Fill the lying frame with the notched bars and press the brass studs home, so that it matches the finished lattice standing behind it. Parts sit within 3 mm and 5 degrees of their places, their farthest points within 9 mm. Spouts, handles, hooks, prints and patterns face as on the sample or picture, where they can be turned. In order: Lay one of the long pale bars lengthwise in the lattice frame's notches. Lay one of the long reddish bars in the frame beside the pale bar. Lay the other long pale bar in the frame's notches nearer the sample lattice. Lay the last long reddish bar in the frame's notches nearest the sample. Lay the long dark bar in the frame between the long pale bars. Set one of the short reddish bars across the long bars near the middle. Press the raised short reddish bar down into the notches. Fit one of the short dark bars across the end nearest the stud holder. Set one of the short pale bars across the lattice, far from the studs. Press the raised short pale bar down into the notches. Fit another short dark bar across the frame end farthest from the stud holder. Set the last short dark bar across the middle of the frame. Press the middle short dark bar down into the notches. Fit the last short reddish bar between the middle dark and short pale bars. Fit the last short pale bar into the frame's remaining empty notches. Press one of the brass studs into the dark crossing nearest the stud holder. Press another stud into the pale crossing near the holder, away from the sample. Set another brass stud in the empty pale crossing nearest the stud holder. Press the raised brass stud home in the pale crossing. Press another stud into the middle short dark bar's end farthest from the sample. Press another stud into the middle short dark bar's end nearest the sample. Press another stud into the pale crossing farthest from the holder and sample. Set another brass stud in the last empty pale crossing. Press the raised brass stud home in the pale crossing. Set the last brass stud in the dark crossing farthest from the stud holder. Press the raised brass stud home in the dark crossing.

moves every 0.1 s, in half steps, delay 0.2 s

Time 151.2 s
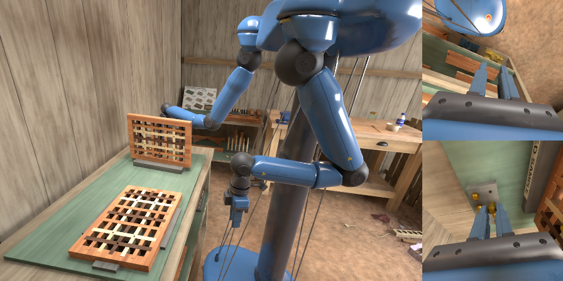C522 R425635559476597503485500401016e508584516 L528636391500600500511500401024e608576386

R521398467501500518500
R521400462501500516500
R518400456501500516500
R517402452503500517500
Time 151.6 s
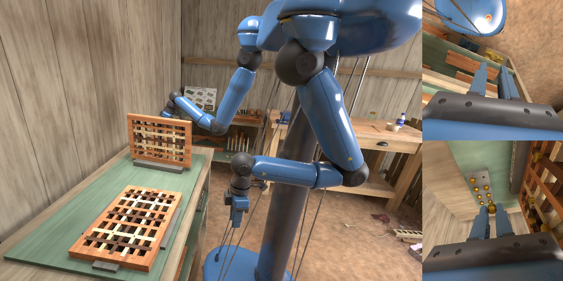C522 R430612553460592505485499401016e516588512 L528636391500600500511500401024e608576386

R513406445501500516500
R510410436501500516500
R509418426503500514500
R507430417503500511500
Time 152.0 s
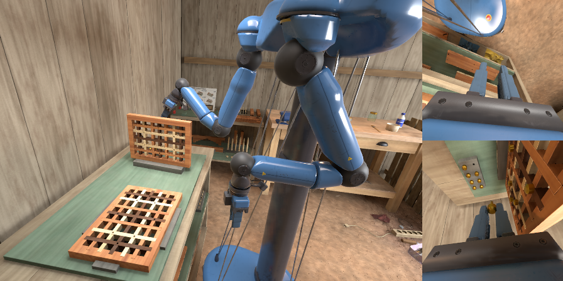C522 R433590543450586507485499401016e518589509 L528636391500600500511500401024e608576386

R504454405
R502480397
R500512395499500499500
R499538400497498494500
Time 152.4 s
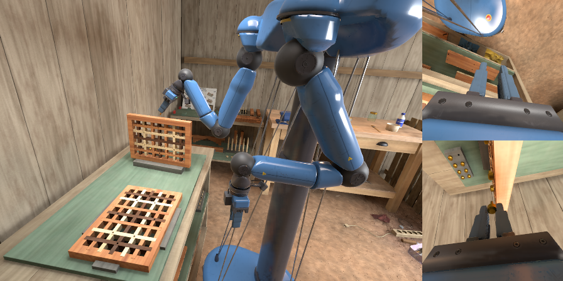C522 R435575525443582509485500401016e517590504 L528636391500600500511500401024e608576386

R499554405497498489500
R502562411497500489500
R502568414496500487500
R502572417497500486500
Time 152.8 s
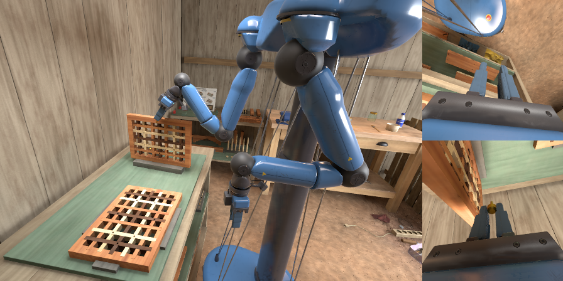C522 R435582502447584508485500401016e521591497 L528636391500600500511500401024e608576386

R504574417497500483500
R506574418496500484500
R504574419496500484500
R504576419497498486500
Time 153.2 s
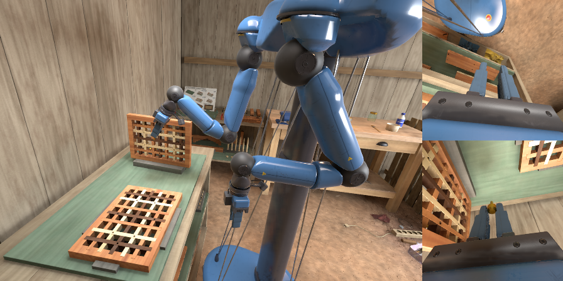C522 R436598484456590507484500401016e525592493 L528636391500600500511500401024e608576386

R506576421497500486500
R504576422496500484500
R504576422496500484500
R503578424497500486500
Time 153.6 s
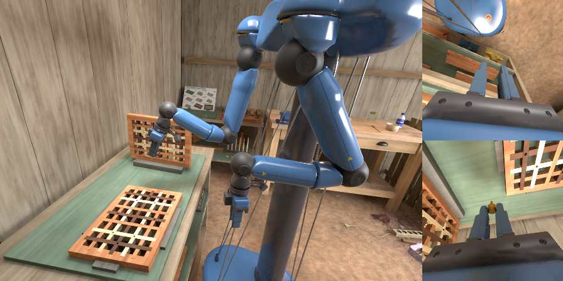C522 R437615466467594505484500401016e525592490 L528636391500600500511500401024e608576386

R504576428497500486500
R503570435496500487500
R501554451497498492500
R501536467497498494500
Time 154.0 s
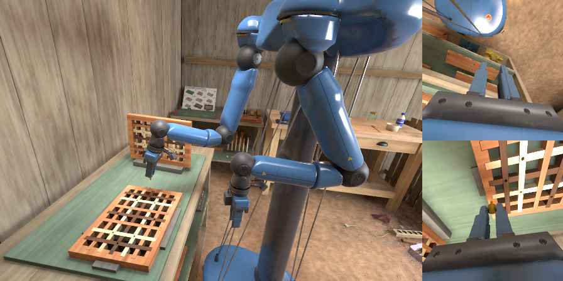C522 R438633449478597504484500401016e520590485 L528636391500600500511500401024e608576386

R501516484
R501504496
hold
hold
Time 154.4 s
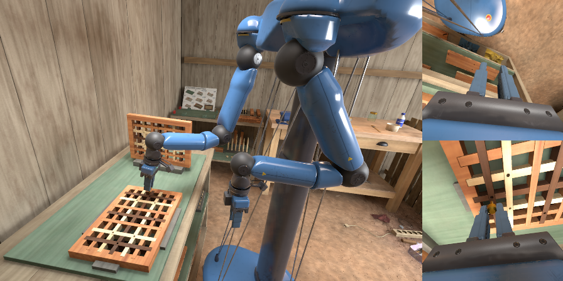C522 R438641441483598502485500401016e517589481 L528636391500600500511500401024e608576386

R500510500501500499500
R500520500
R499522499
R500522500
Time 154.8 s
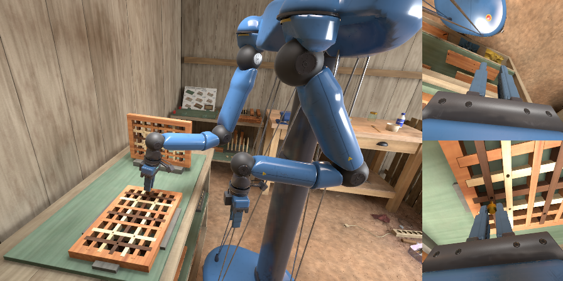C522 R438642441483599502485500401016e517589481 L528636391500600500511500401024e608576386

R500522500
R501524501
R500526500
R500526500
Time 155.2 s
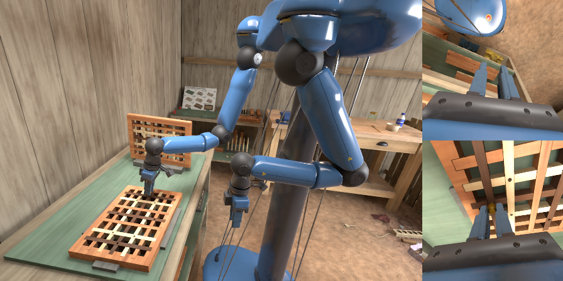C522 R438648441483599503485500401016e516589481 L528636391500600500511500401024e608576386

R500526500
R500534500
R501534501
hold
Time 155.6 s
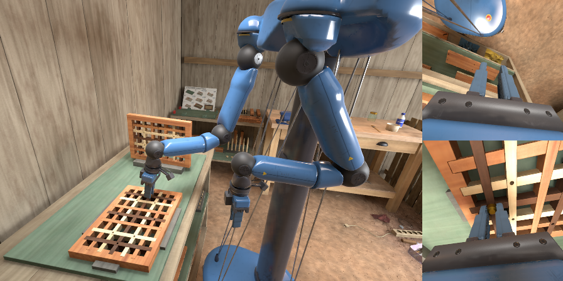C522 R438651441483598503484500401017e516588481 L528636391500600500511500401024e608576386

R501532501
hold
R501530501500500497510
R500526500500500497508
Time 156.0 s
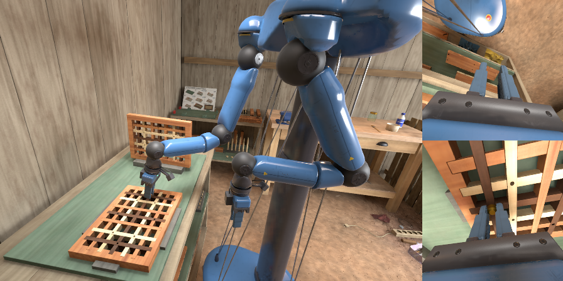C522 R438651441482598503484500401017e516588481 L529636391499600500511500401024e608576386

R500518500
R500512500
R499506496500500500500
R499504496
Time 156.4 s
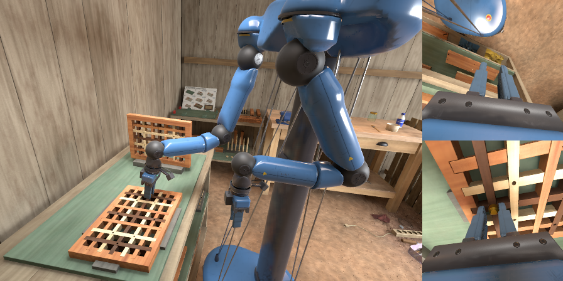C522 R438651442483599503484500401025e516588481 L528636391500600500511500401024e608576386

R499500496
R500486497
R500464500
R499438513500500508500
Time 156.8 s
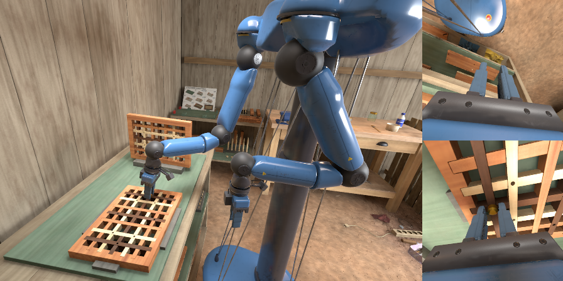C522 R438651441484599503484500401025e516589481 L528636391500600500511500401024e608576386

R497420528500500514500
R499414547500500514500
R496412561500498514500
R494412568503498514500
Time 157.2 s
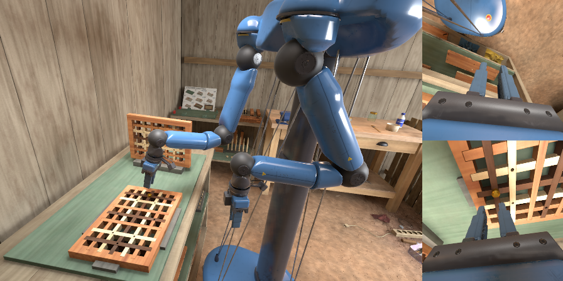C522 R438639444478598503485499401025e519590483 L528636390500600500511500401024e608576386

R494414571501500513500
R494416574501500513500
R494418576503500511500
R494420579503500511500
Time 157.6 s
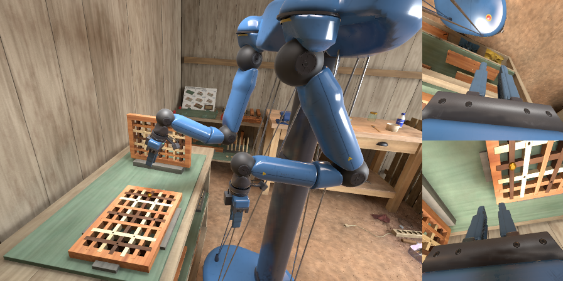C522 R437617460467594502486498401025e524591488 L528636391500600500511500401024e608576387

R493424581501500513500
R493428583501500513500
R493430586501500513500
R496434589501500513500
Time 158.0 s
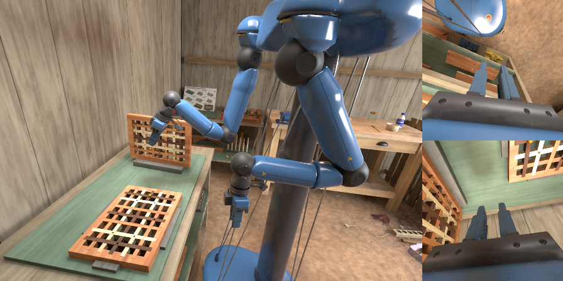C522 R435600477458591503487497401025e524592491 L528636391500600500511500401024e608576387

R496438592501500510500
R498444595501500510500
R500452599501500510500
R503464602500500508500
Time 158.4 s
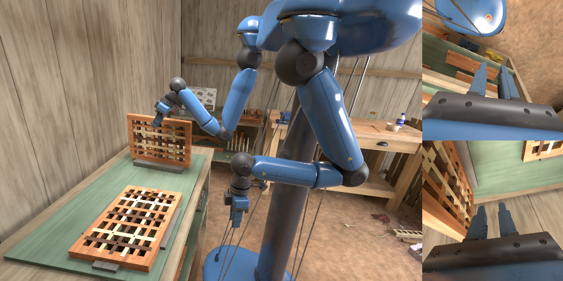C522 R434585497450587503487496401025e521591495 L528636391500600500511500401024e608576387

R503474605500502506500
R503492607499502501500
R501510606499500496500
R501536600499500490500
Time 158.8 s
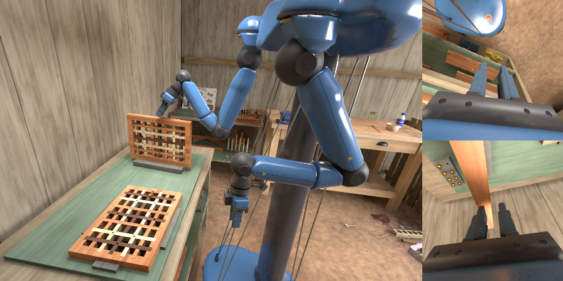C522 R435578520445584503487495401025e517590502 L528636391500600500511500401024e608576387

R501556592497500486500
R498572581496500482500
R494582571499500479500
R493590561500500477500
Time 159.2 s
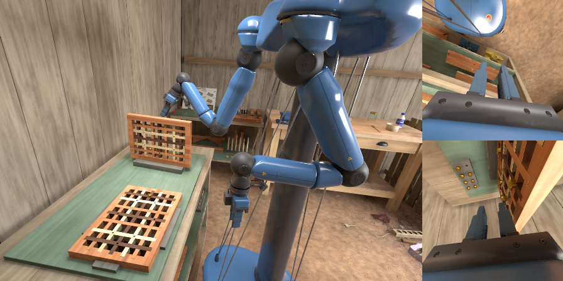C522 R435588542453588500487493401025e515588511 L528636391500600500511500401024e608576387

R490594555499502476500
R486596551500502475500
R484598547500500475500
R482600541500500475500
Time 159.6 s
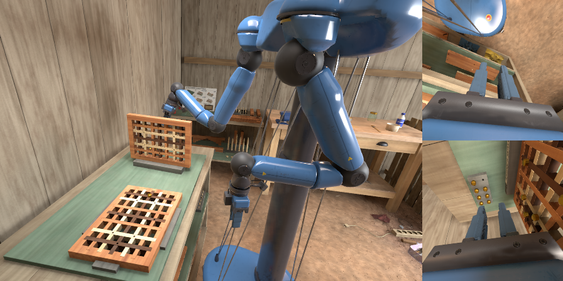C522 R433607555469595498486494401025e512586516 L528636391500600500511500401024e608576386

R479598538503502475500
R477594534504500476500
R477588528503500477500
R482568521503500483500
